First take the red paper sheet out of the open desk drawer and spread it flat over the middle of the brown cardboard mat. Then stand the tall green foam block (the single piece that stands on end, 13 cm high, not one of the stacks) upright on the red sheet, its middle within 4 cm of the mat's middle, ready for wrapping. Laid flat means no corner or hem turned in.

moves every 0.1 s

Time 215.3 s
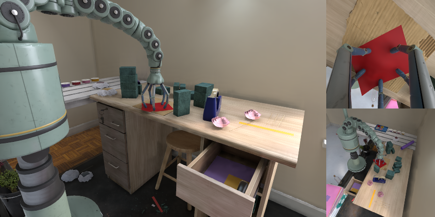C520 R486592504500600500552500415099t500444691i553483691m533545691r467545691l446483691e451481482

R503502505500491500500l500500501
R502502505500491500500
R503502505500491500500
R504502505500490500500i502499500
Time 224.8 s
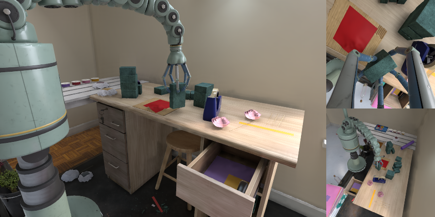C520 R516562486509599506551500414036t500472691i544486691m514519690r487518690l457486691e466462463

R472495535499510500500i481503497m497492498r507489496l517502497
R470496536499511500500i481503497m497492498r507489496l517502497e480488526
R470497536499511501500i481503497m497492498r506489496l517502497
R472496536500511501500t500512496i481503496m497492497r506489495l517502497
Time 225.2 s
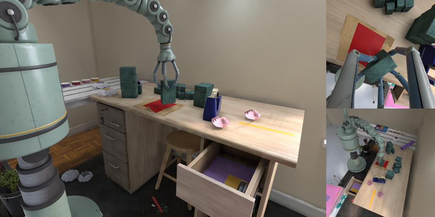C520 R503560501509600503536499407036t500472691i544486691m514519690r487518690l457486691e457457474

R474497534500510500500i481503496m497492497r506489495l517502497
R477501529500508500500i481503497m497492498r506489496l517502497
R482507523500506500500i481503497m497492498r506489496l518502497
R487512517501504500500i481502497m497492498r506489496l518502497
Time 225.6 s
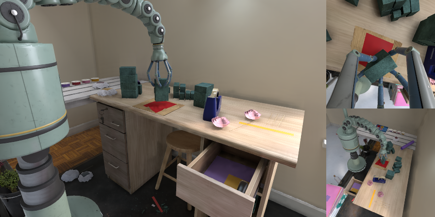C520 R494562513510600502526499403036t500472691i544486691m514519690r487518690l457486691e450458483

R491513512i480503497m497492498r506489496l518501497
R494514508i480503497m497492498r506489496l518501497
R496512506500500500500i480502496m497492497r505489496l518501497
Ri481502496m497492497r505489496l518501497
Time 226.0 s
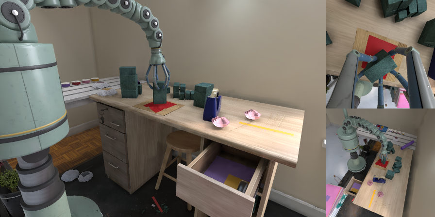C520 R492567516510600502525500403036t500472691i544486691m514519690r487518690l457486691e448463486

Ri480502496m498492497r505489496l518501497
Ri481502497m498492498r505489496l518501497
Ri481502497m498492498r505489496l518501497
Rt500512496i481502497m498492498r505489496l518501497
R500502500i480502497m498492498r505489497l518501497
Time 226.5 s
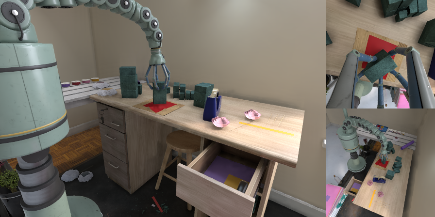C520 R492567516510599502525500403036t500472691i544486691m514519690r487518690l457486691e448463486

R500504500i480502497m498492498r505489497l518501497
R500505500i480502496m498492497r505489496l518501496
Rt500509497i485501498m499494498r504492497l514501498
R500501500t500503499i495500499m500498499r501497499l505500499
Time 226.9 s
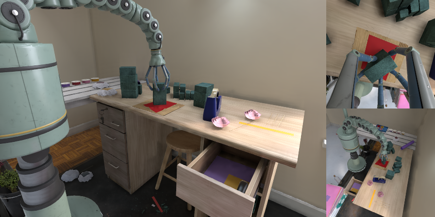C520 R492569516510599502525500403037t500472691i544486691m514519690r487518691l457486691e448464486

Rt500499500i501500500m500501500r500501500l499500500
Rt500499500i501500500m501501500r499501500l499500500
Rt500499500i501500500m501502500r499502500l498500500
Rt500498500i501500500m501502500r499502500l498499500
Rt500493500i505498500m504506500r496506500l495498500
Rt500485500i511496500m511515501r489515500l490497500
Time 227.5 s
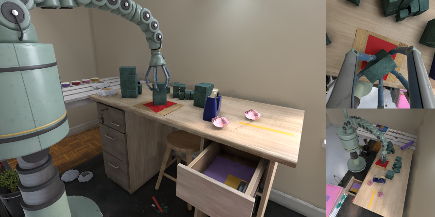C520 R492569516510599502525500403046t500467691i547485691m516523690r484522691l453485691e448464486

Rt500482500i515495500m513518501r486520500l486495500
Rt500481500i516495500m514519501r486520500l484495500
Rt500483500i516495500m512516500r488517500l483495500
Rt500483500i516495500m511515500r489515500l483495500
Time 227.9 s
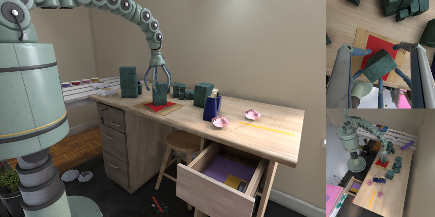C520 R492569516510599502525500403100t500443691i567478691m533545691r467545691l434479691e448464486

Rt500487500i512496500m508512500r492512500l488496500
Ri505498500l495498500
Ri499500500l501500500
Ri497501500l503501500
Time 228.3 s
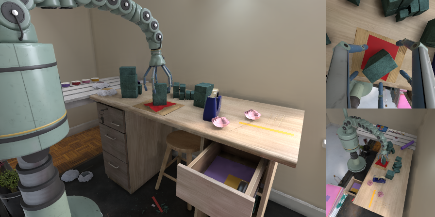C520 R492569516510599502525500403127t500430691i577475691m541556691r459556691l423475691e448464486

R500499500i496501500l504501500
R499493500i496501500l504501500
R499486499i496501500l504501500
R498479499i496501500l504501500
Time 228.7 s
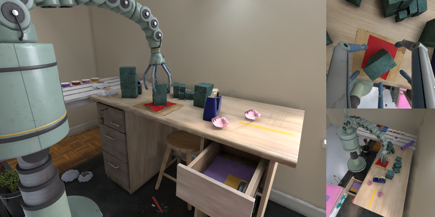C520 R491566516510599502525500403127t500430691i572476691m541557691r459557691l428477691e448461486

R498476500i496501500l504501500
R498473500i496501500l504501500
R497473499i497501500
R496475496
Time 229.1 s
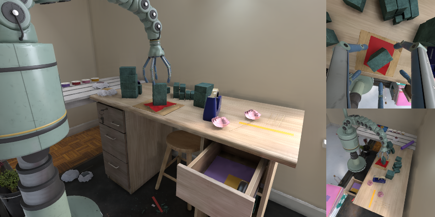C520 R490555515510599503525500403127t500430691i568478691m541557691r459557691l433478691e446452484

R496475492
R496474485
R495475478
R494479478
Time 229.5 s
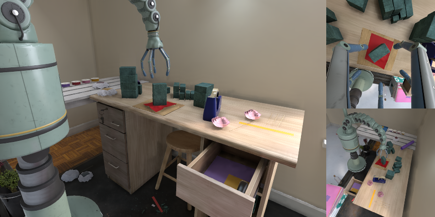C520 R489546511511599503525500403127t500430691i567478691m541557691r459557691l433478691e445440478

R495485481
R497492488
hold
hold
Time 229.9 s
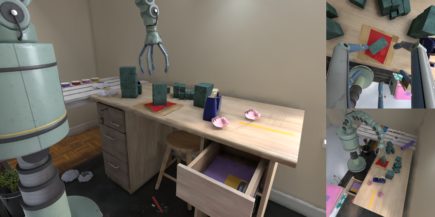C520 R487540504510599503525500403127t500430691i567478691m541557691r459557691l433478691e445434473

hold
R502501486500497499500
R504503470500493498500
R506504456501490498500
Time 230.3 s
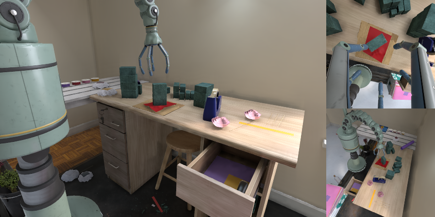C520 R488541498512599503529499404127t500430691i567478691m541557691r459557691l433478691e446432469

R506505448501489498500
R507505444501488498500
R508506442500487498500
R508506444500487498500
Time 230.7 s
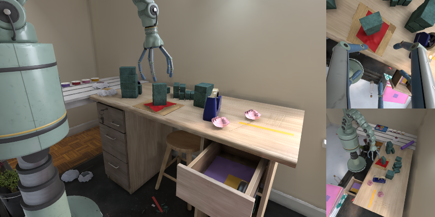C520 R492543476515599507546499411127t500430691i567478691m541557691r459557691l433478691e451428448

R506506443500487498500
R507506443501487498500
R507507442501487498500
R509509443501488498500
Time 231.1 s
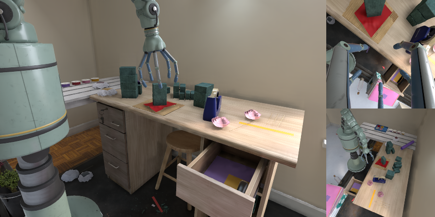C520 R495546452518598511562498422127t500430691i567478691m541557691r459557691l433478691e454428424

R506513444500488498500
R506517445500489498500
R506520446500490498500
R507524448500492498500
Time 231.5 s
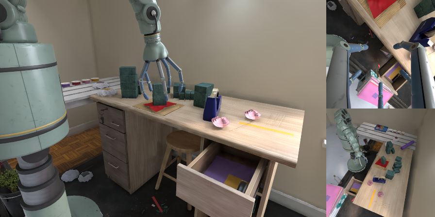C520 R498553429518597515574496433127t500430691i567478691m541557691r459557691l433478691e455435401

R507526449500492498500
R506527450500492498500e497528464
R506528449500492498500e501525470
R506528449499492498500e504524476
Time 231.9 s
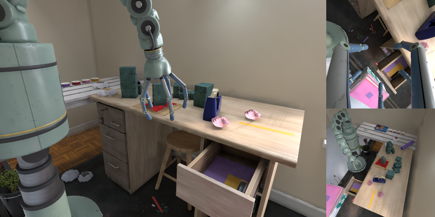C520 R500564407519596519582496442127t500430691i567478691m541557691r459557691l433478691e454447384

R506528450499492498500e507525480
R506528450499492498500e509525482
R508527449499492498500e512526484
R507528450499492498500e514530484
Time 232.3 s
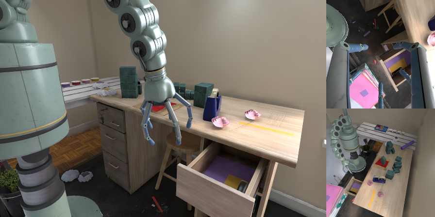C520 R503575385519596522588494453127t500430691i567478691m541557691r459557691l433478691e458458375

R507529451499493498500
R508532454499493497500
R509536460499494497500
R508540471499496498500
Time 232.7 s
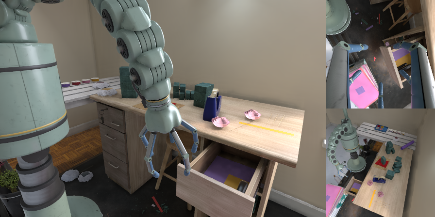C520 R506589366519595524592492462127t500430691i567478691m541557691r459557691l433478691e463475369

R508543481499497499500
R508544489
R508545495e504535486
R508538500e503525485
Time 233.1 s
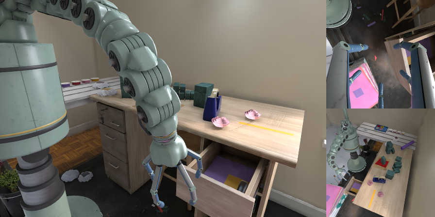C520 R509607359517595524593492465127t500430691i567478691m541557691r459557691l433478691e466496364

R508529503e501521492
R510519511e502515500
R512508512500501498500e504506500
R508502508
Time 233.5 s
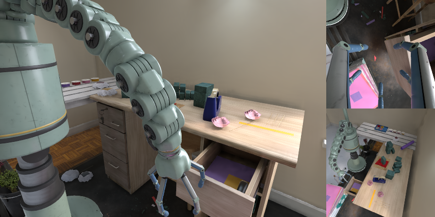C520 R512616362518595524593491465127t500430691i567478691m541557691r459557691l433478691e467503362

hold
hold
hold
hold
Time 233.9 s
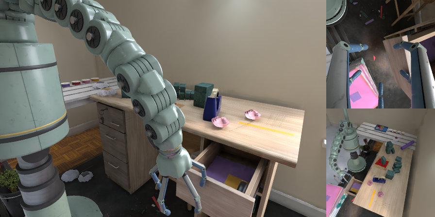C520 R513616363519595524593490464127t500430691i567478691m541557691r459557691l433478691e467503363

hold
R500500501
R500500502
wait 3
R501501501
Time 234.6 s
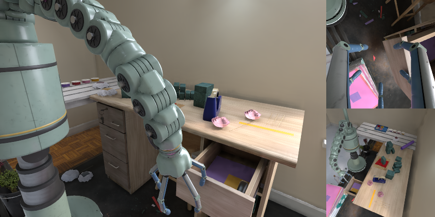C520 R513616363519595524593490465127t500430691i567478691m541557691r459557691l433478691e467503363

R502501502
R503500504e501498499
R504499505e502498498
R504499504e502500499
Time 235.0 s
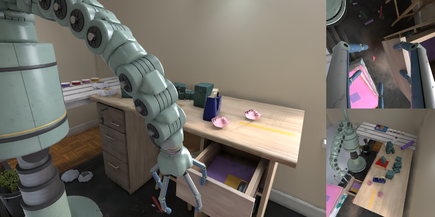C520 R514616364519595524593490465126t500430691i565479691m540555691r459557691l433478691e468503363

R505500505
R505500505i503499500m502502500
R505500506m502503500
R505500506i504499500
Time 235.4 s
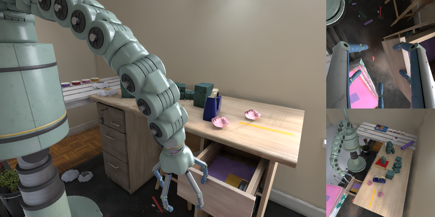C520 R515616366519595524593490465126t500430691i564479691m540555691r459557691l433478691e468503363

R505500506i505498500m503504500
R505500506
R505500506i506498500
R505500506m503505500
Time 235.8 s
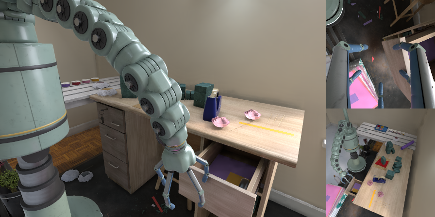C520 R517616368519595524593490464126t500430691i564479691m540555692r459557691l433478691e469503365

R505500506i507498500
R506500506m504505500
R506500506i507498500
R506500506
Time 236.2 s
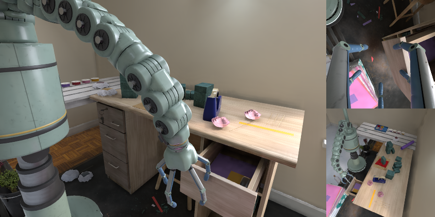C520 R518616370519595524593490465127t500430691i566479692m541556692r459557691l433478691e469504366

R505500507i506498499
R505500507i506498499m503504499
R505500507
R504500506
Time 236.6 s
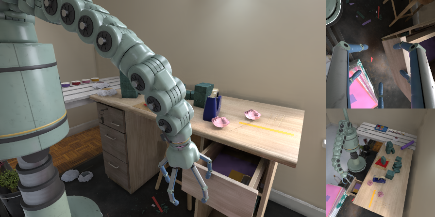C520 R520616372519595524593490465128t500430691i567478692m541557692r459557691l433478691e470505368

R504500506
R504500507
R505500507i506498499
R504500506
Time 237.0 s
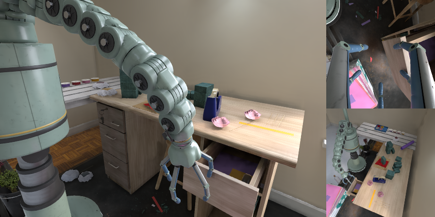C520 R521616373519595524593490465128t500430691i567478692m541557692r459557691l433478691e471505370

hold
hold
hold
R494496496
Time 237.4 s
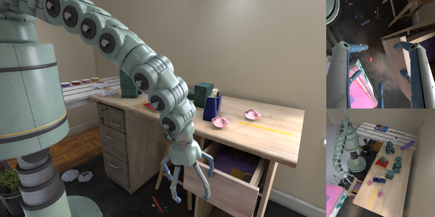C520 R522616374519595524593490465128t500430691i567478692m542558691r459557691l433478691e471506370

R488491491
R483484489i501500499m500500499
R484476491i496501500m498497500
R483468497i495502500
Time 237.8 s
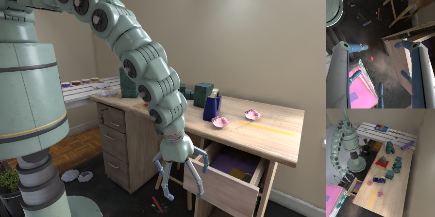C520 R515608370520595523593489464129t500430691i570477691m543559691r459557691l433478691e470494366

R485461500i496501501
R486458503
R488459503
R489466503
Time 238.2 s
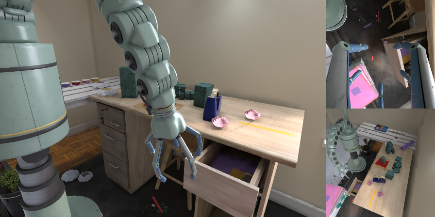C520 R509591371521595523593488464128t500430691i567478692m542558691r459557691l433478691e467474364

R491475503
R496485501
hold
hold
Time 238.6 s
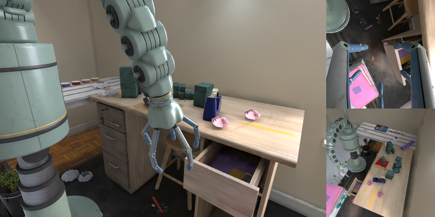C520 R507586372520595524593490464128t500430691i567478692m542558691r459557691l433478691e466466363

hold
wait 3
R500500499
hold
hold
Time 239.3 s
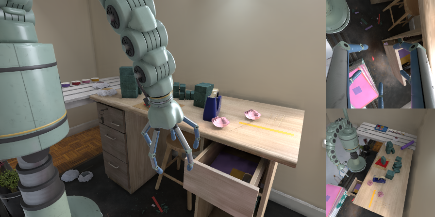C520 R507586371519595524593490465128t500430691i567478692m542558691r459557691l433478691e466467363

hold
hold
hold
hold
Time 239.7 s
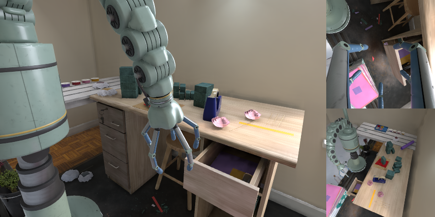C520 R507586371519595524593490465128t500430691i567478692m542558691r459557691l433478691e466467363

hold
hold
hold
hold
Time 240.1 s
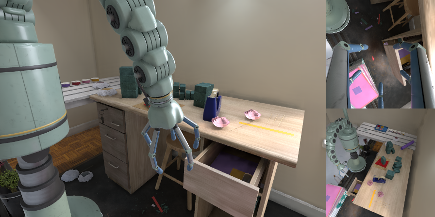C520 R507586371519595524593490465128t500430691i567478692m542558691r459557691l433478691e466467363

done
